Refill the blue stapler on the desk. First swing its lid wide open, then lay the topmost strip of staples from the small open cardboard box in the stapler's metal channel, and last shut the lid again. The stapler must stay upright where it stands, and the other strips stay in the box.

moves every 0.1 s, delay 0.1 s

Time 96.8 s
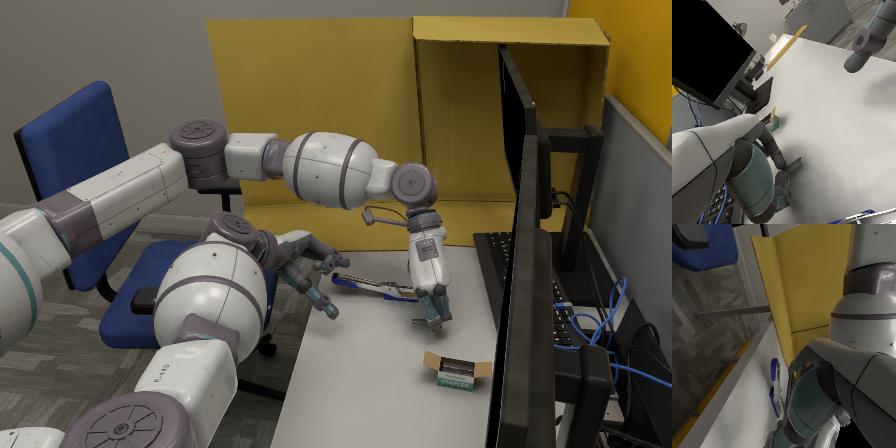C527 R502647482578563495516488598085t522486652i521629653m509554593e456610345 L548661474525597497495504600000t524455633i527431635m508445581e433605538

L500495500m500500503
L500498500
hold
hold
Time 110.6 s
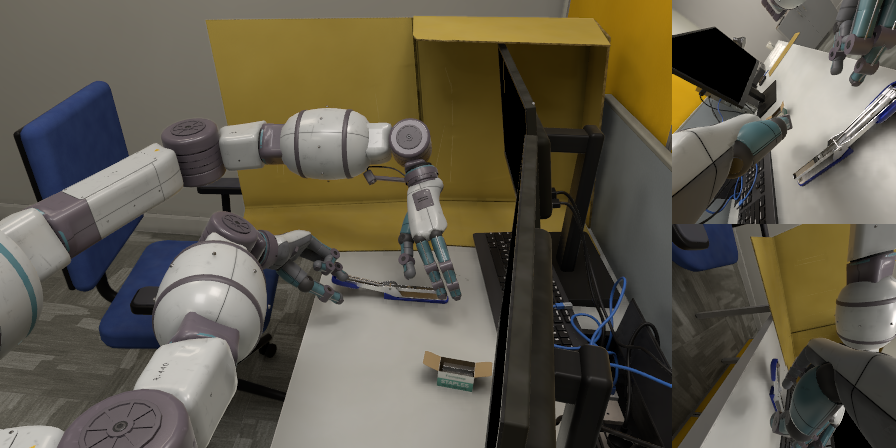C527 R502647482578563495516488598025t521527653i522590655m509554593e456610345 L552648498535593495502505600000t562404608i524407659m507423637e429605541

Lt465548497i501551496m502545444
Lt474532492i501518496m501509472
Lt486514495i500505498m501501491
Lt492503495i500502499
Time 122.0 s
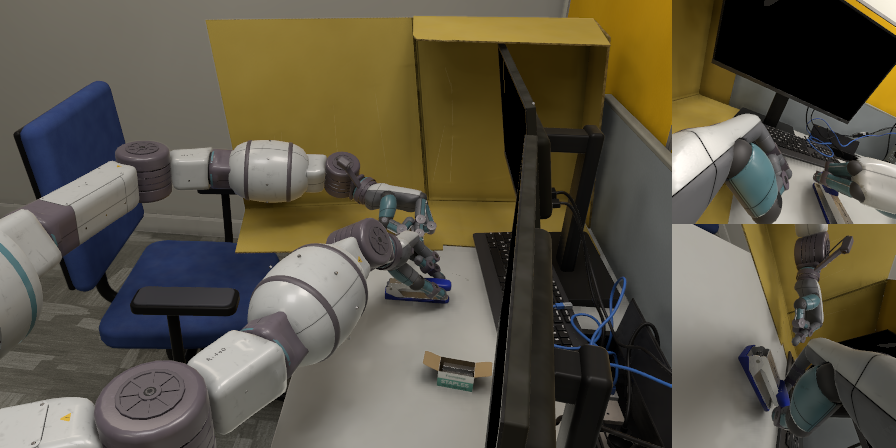C527 R551653493573568502511484598014t522534653i523582655m509556579e453620368 L545650528523552417403518485000t529446600i526441653m509446593e395624559

Rt500493500i499507500m500499504
Rt499493500m500500507
Rm500500507
Rm500500508
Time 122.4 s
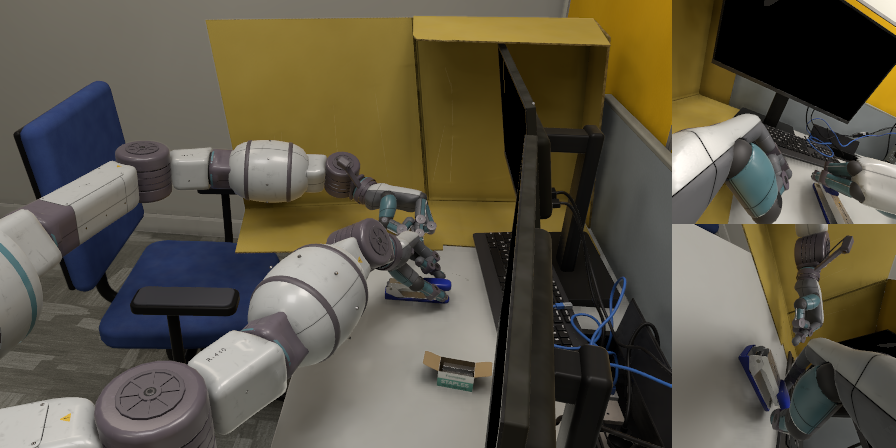C527 R551653493573568502511484598024t522528653i522588655m509555584e453620368 L545650528523552417403518485000t529446600i526441653m509446593e395624559

Rm500500503
Rm500500503
Rm500500503
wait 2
R499494500t500497500i500503500m500500502
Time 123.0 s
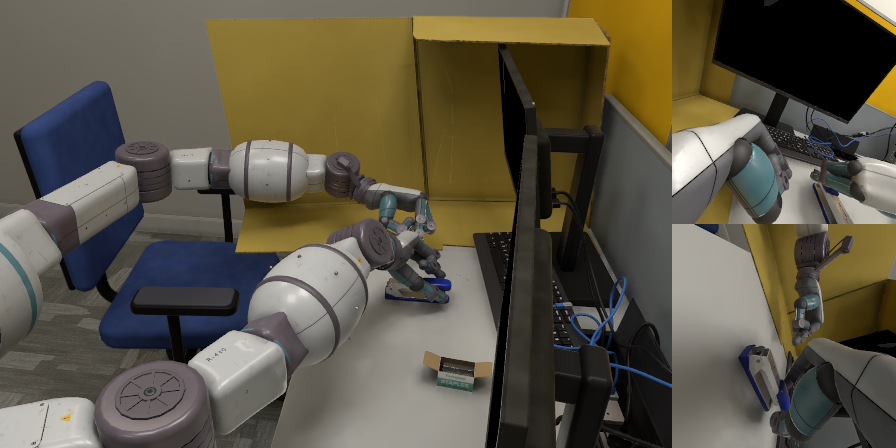C527 R551653493573568502511484598025t522527653i522589655m509555591e453620368 L545650528523552417403518485000t529446600i526441653m509446593e395624559

R498487500
R495479499e500485496
R493475497
R491471494499500500500
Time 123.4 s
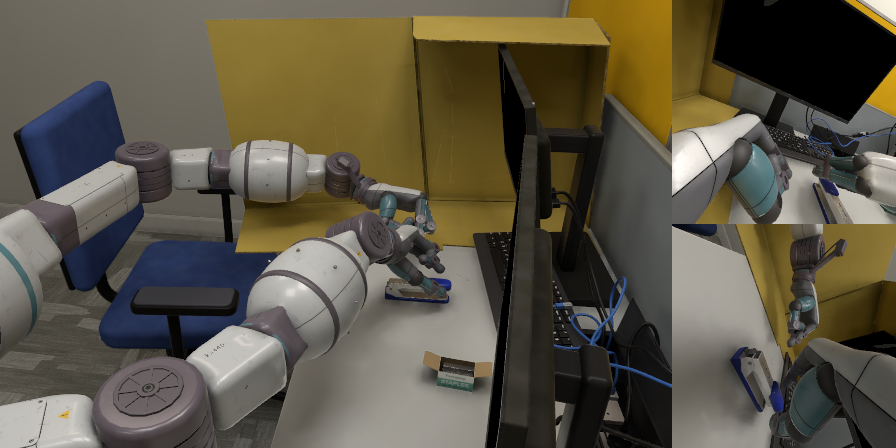C527 R550646493574568503511484598029t522524653i522592655m509555593e454615366 L545650528523552417403518485000t529446600i526441653m509446593e395623559

R490472492
R490474491498501500500
R490480491
R493485493
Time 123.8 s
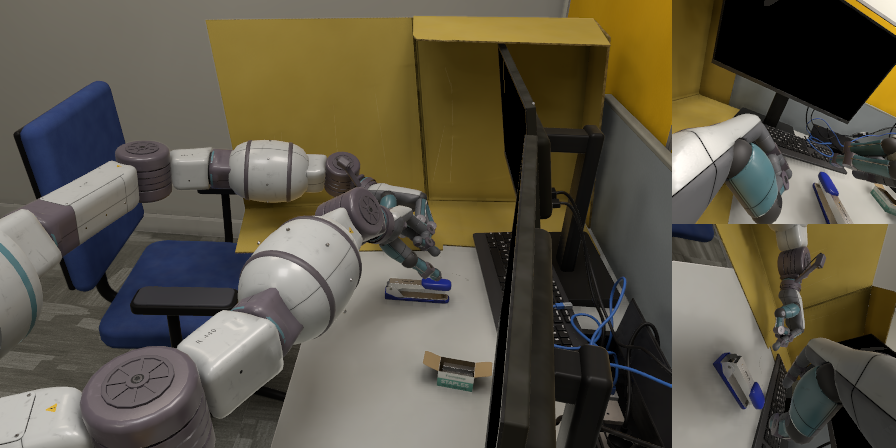C527 R545636489574568501512486598029t522524653i522592655m509555593e454609362 L545650528523552417403518485000t529446600i526441653m509446593e395623559

R496490494e500490492
R497495498
hold
R499499500
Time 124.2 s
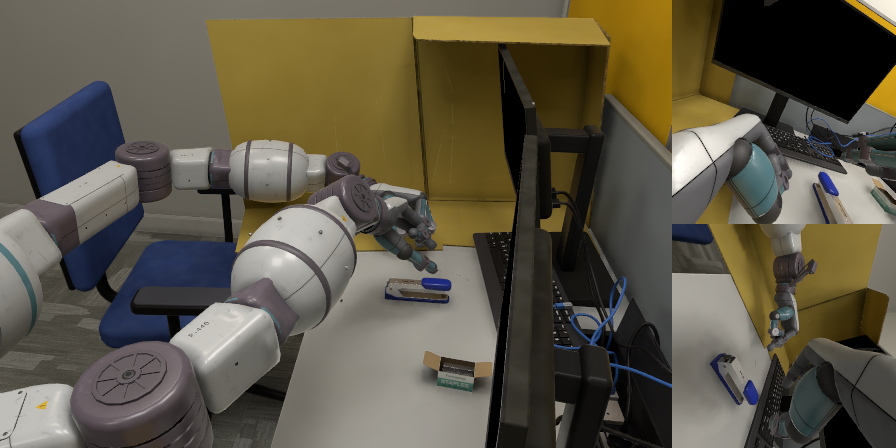C527 R544633488574568501512486598029t522524653i522592655m509555593e454607360 L545650528523552417403518485000t529446600i526441653m509446593e395623559

hold
hold
R500500500
hold
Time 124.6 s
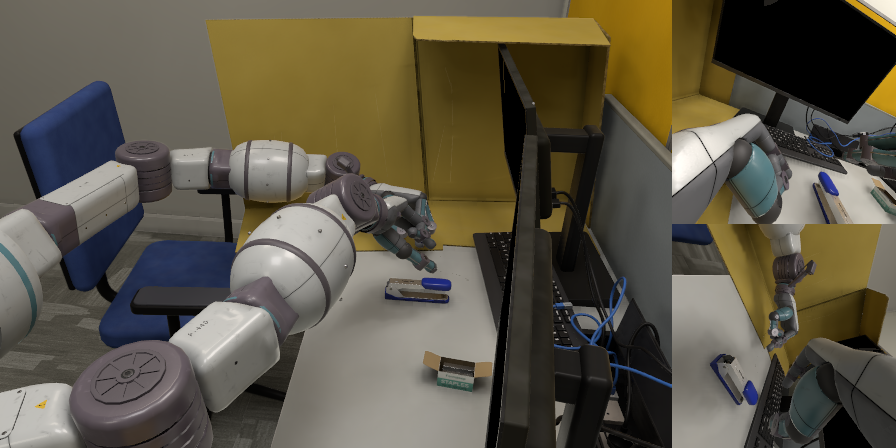C527 R544633488574568500512486598029t522524653i522592655m509555593e454607360 L545650528523552417403518485000t529446600i526441653m509446593e395623559

hold
hold
hold
hold
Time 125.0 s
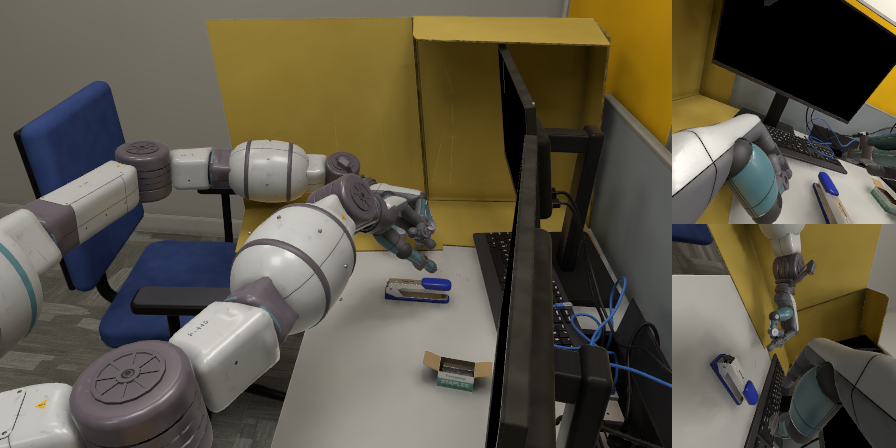C527 R544633488574568500512486598029t522524653i522592655m509555593e454607360 L545650528523552417403518485000t529446600i526441653m509446593e395623559

done
